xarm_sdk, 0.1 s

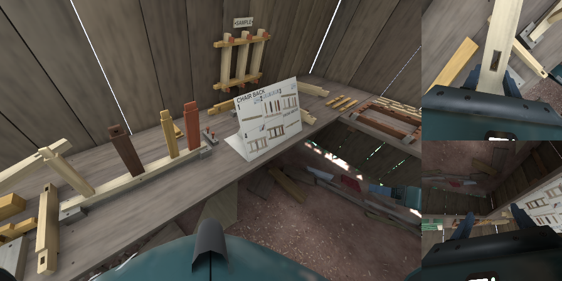R 329 -501 179, 65 -17 -74, 25 97 0, 80. L 286 653 178, 23 -11 -97, -43 -90 0, 46. Base. Head 0 43. Camera 112 0 575, 73 0 -68, 0 -100 0
right.set_servo_cartesian([328.8, -501.5, 179.2, 179.9, 42.3, 165.5])
right.set_gripper_position(619)
left.set_servo_cartesian([285.9, 652.5, 178.5, -179.8, -14.7, -25.8])
left.set_gripper_position(354)
base.move(0.0, 0.0, 0.0)
head.move(-0.1, 43.0)

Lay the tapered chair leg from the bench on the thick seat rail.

right.set_servo_cartesian([329.1, -501.5, 179.4, 179.9, 42.4, 165.5])
left.set_servo_cartesian([286.1, 652.6, 179.4, -179.8, -14.6, -25.8])
left.set_gripper_position(277)
base.move(12.6, -25.7, 6.6)
